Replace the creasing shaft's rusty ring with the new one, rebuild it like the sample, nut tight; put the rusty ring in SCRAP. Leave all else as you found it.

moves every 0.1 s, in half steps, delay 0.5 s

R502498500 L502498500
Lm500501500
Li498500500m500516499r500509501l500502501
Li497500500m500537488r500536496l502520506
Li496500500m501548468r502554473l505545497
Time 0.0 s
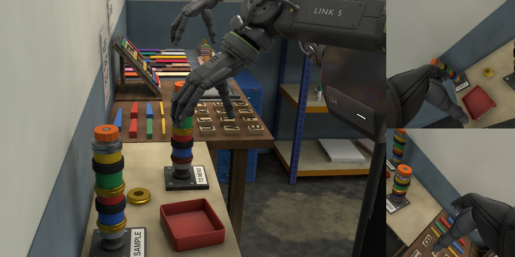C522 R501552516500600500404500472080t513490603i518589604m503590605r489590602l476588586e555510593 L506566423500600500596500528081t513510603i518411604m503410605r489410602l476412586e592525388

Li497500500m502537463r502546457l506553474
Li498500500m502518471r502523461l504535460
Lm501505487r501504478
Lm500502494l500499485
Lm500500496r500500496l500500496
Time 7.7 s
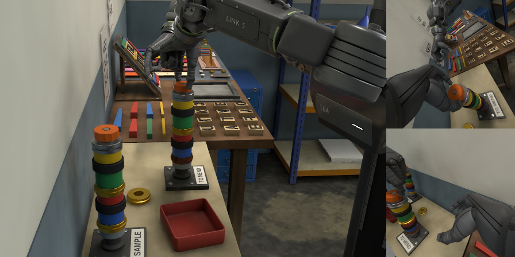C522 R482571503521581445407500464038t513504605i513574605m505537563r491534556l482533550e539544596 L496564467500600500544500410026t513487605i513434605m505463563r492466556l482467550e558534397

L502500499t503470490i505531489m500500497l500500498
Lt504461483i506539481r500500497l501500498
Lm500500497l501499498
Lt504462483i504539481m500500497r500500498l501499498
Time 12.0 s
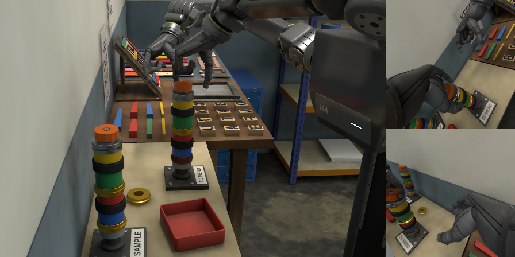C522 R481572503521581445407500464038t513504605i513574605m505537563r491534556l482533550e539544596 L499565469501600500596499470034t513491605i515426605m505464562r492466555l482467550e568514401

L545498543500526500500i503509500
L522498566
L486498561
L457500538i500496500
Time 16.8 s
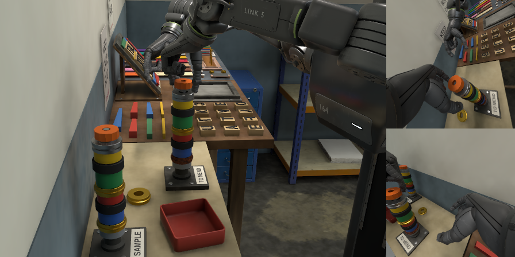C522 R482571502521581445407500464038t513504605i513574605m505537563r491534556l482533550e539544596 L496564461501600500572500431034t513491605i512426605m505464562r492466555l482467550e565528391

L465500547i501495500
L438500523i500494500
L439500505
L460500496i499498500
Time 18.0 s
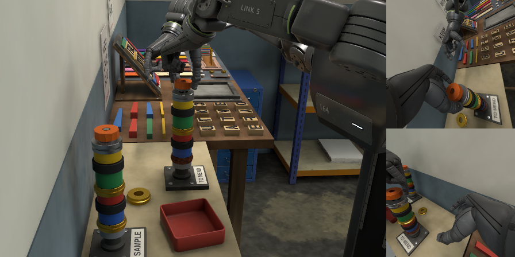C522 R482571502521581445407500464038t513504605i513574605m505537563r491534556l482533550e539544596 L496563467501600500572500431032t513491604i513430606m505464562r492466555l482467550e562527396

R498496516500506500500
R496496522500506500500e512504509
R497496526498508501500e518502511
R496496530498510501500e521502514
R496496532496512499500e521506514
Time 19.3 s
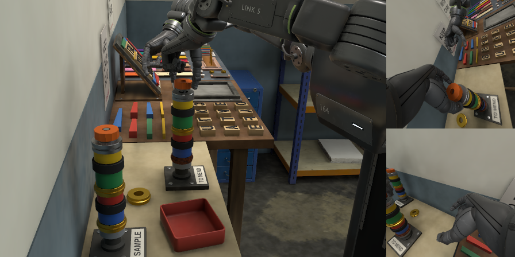C522 R479571513515579440403499475038t513504605i513574605m505537563r491534556l482533550e545547600 L496563467500600500572500431032t513491604i512430606m505464562r492466555l482467550e562527396

R508508486489500495500e492538498 Le500496500
R511506474490496498500e483538494
R511502466492494498500e474538489
R513502458494492499500e469528484 Le500498502
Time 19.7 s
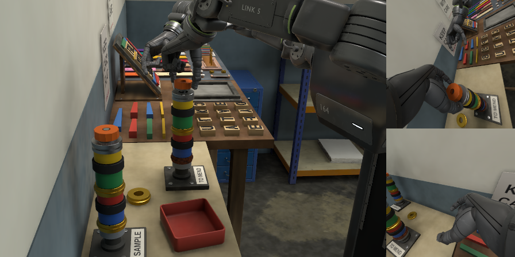C522 R479571516513575435402501481038t513504605i513574605m505537563r491534556l482533550e548552602 L496563467500600500572500431032t513491604i512430606m505464562r492466555l482467550e562527395

R512500452497490497500e466520481 Le500500502
R515496448500488500500e462510480
R516494446502488500500e462500478 Le500498502
R517494449505488503500e465490476 Le500500502
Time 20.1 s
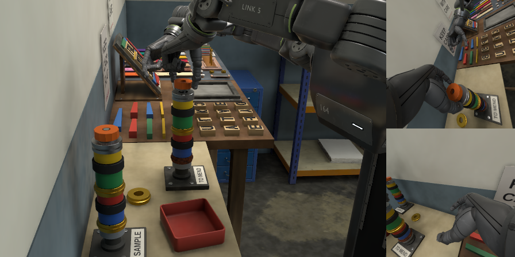C522 R480573513516570430402502480038t513504605i513574605m505537563r491534556l482533550e547557603 L496563467500600500572500431032t513491604i512430606m505464562r492466555l482467550e563526396

R516492453507488504500e467484477 Le500502502
R517490459509490504500e471480478
R515490465509490504500e474474481 Le500498502
R514492471511492505500e480470482
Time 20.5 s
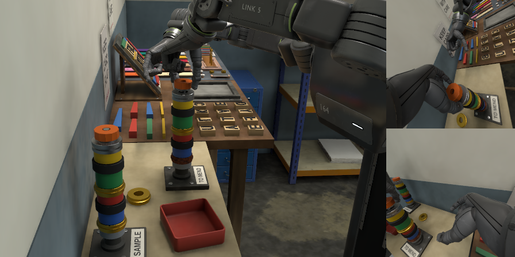C522 R482573506520569430403503474038t513504605i513574605m505537563r491534556l482533550e542561600 L496563467500600500572500431032t513491604i512430606m505464562r492466555l482467550e563526396

R510492476511494507500e482470483
R509492482513496507500e487466486
R508492486511496507500e489468487
R504492491511498505500e490474489
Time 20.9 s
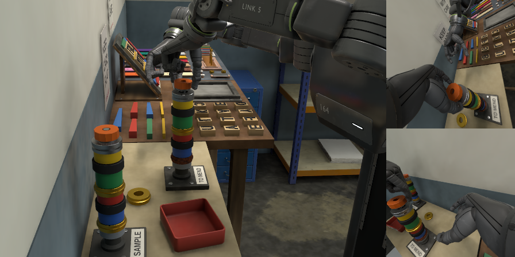C522 R484572498524572434405502468038t513504605i513574605m505537563r491534556l482533550e536559596 L496563467500600500572500431032t513491604i512430606m505464562r492466555l482467550e563525396

R504494493509498504500e494476492
R503494497507500504500e496480493
R503496497505500503500e499486498
Re499490498
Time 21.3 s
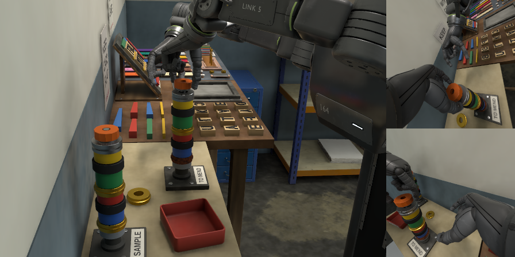C522 R485571494523577440406501465038t513504605i513574605m505537563r491534556l482533550e533554594 L496563467500600500572500431032t513491604i512430606m505464562r492466555l482467550e563525396

hold
hold
hold
hold
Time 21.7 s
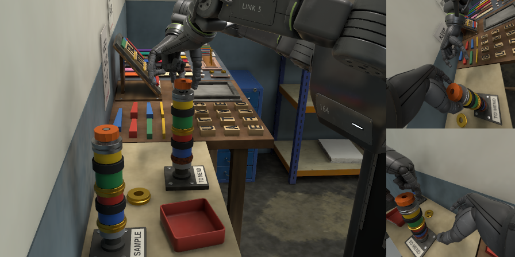C522 R485570493522580444407500464038t513504605i513574605m505537563r491534556l482533550e532550592 L496563467500600500572500431032t513491604i512430606m505464562r492466555l482467550e563525396

L502502499t500495500i500504500
L502506499500500502500
Li500504500
Lt500496500i500505500
Lt500496500i500506500
Li500506500
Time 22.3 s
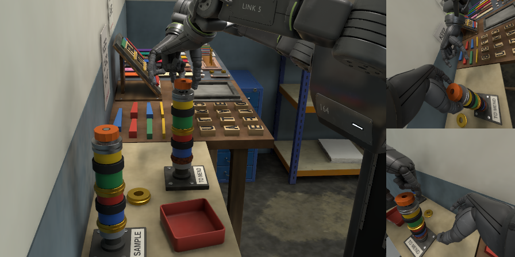C522 R485570493521581445407500464038t513504605i513574605m505537563r491534556l482533550e532549592 L496563467500600500572500431032t513491604i512430606m505464562r492466555l482467550e563525396

Lt499499500i500502500
Lt500493499i501509498
Lt501485497i502517496m500500498r500500498l500500498
L502500499500492500500t502478494i503522493m500500497l501500498
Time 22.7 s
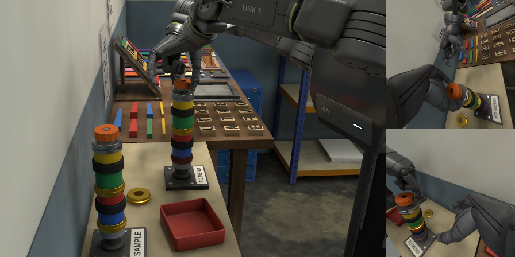C522 R485570493521581445407500464038t513504605i513574605m505537563r491534556l482533550e532549592 L496564467500600500572500431025t513486605i512435606m505464562r492466555l482467550e563525396

L502498499500458500500r500500498
L504498499500416500500t501478494i503522493m500500497r500500498l501499498
L504498499500386500500t501479495m500500497r500500498l501500498
L504494499500380502500i503522494r500500498
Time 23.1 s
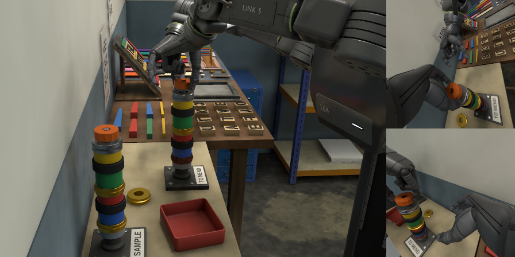C522 R485570493521581445407500464038t513504605i513574605m505537563r491534556l482533550e532549592 L496564467500600500572500431021t513485605i512438606m505464562r492466555l482467550e563525396

L502476499500410502500m500500497r500500498l500500498
L503454497
L504436493m500500497r500500498l500500498
L504430483e518482503
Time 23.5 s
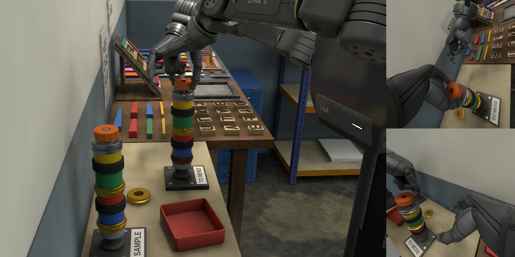C522 R485570493522581445407500464038t513504605i513574605m505537563r491534556l482533550e532549592 L496564467500600500589499454019t513483604i513439605m505464559r492466552l483467547e565521398

R502498499 L507434458m500499498r500499498l500499498
L509444432
L512456406
R506498493 L512464388
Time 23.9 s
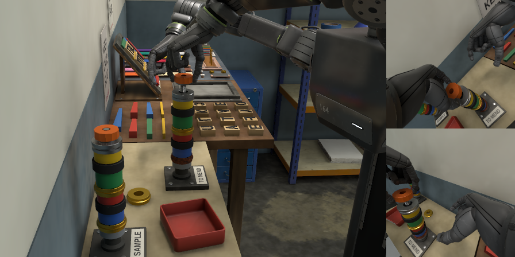C522 R485570494522581445407500464038t513504605i513574605m505537563r491534556l482533550e532549592 L495560467500600500600500499020t513483604i513439605m505464555r492466550l482467545e568509408

R513498474 L512466381t502479494r500499499l500499499e543514430
R523498452 L511468379e544516435
R535498422 L513468379e542516441
R542498401 L513468379e541520445
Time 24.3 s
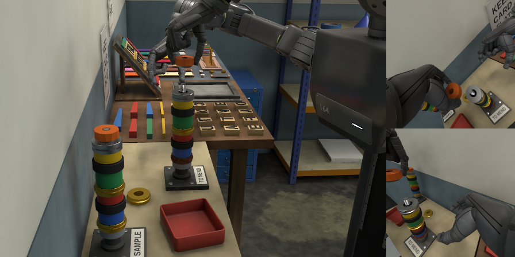C522 R485570494522581445407500464038t513504605i513574605m505537563r491534556l482533550e532549592 L496550460500600500600500500020t513484604i513439605m505463553r492465548l482466543e572507406

R543498397 L512468381
R538498409500500502500 L511470385
R533498430 L510474404
R525498451 L508480428
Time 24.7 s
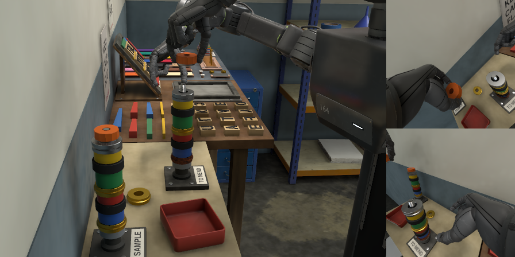C522 R487570489521581445407500464038t513504605i513574605m505537563r491534556l482533550e531548591 L497544440500600500600500500020t513483604i513439605m505463553r492464547l482465543e579509394

R515498473 L507488458
R507498489500500500500
hold
hold
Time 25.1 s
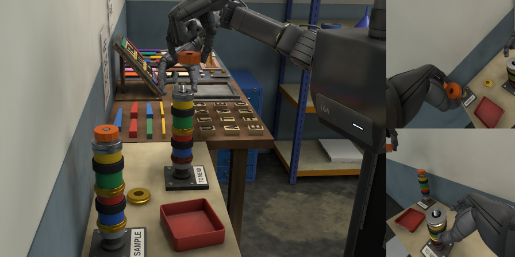C522 R493570472521581445407500464038t513504605i513574605m505537563r491534556l482533550e523541580 L499539420500600500600500500020t513483604i513439605m505463553r492464547l482465542e586512385

hold
Lt503479495
hold
R501498502
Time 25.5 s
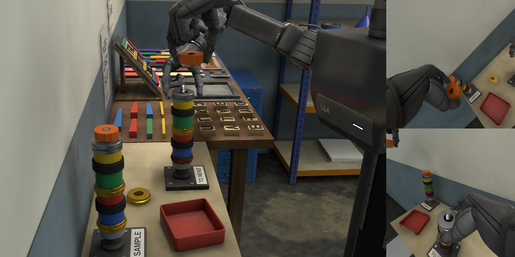C522 R496570468521581445407500464038t513504605i513574605m505537563r491534556l482533550e520539575 L499537413500600500600500500020t513483604i513439605m505463553r492464547l482465542e588515382

hold
hold
hold
hold
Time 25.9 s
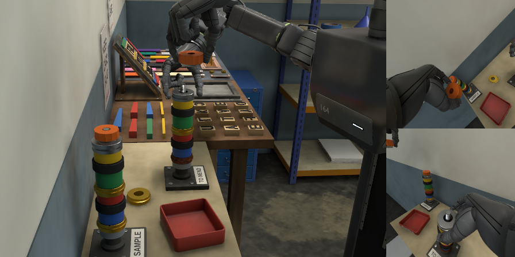C522 R495570468521581445407500464038t513504605i513574605m505537563r491534556l482533550e520539575 L499537413500600500600500500020t514484604i513439605m505463553r492464547l482465542e588515382

Rt500505500i500494500
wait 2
Rt500504500i500495500
Ri500495500
Rt500503500i499500500
